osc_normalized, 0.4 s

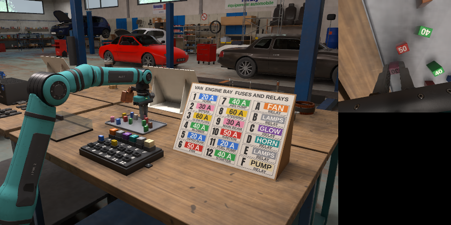R 848 103 32, 0 0 -100, -100 -5 0, 20. Base. Camera -164 -961 483, 72 63 -28, 65 -76 -1

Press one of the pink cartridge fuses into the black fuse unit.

[-0.017, -0.007, 0.165, -0.002, 0.002, -0.030, 1.00, 0.000, 0.000, 0.000]
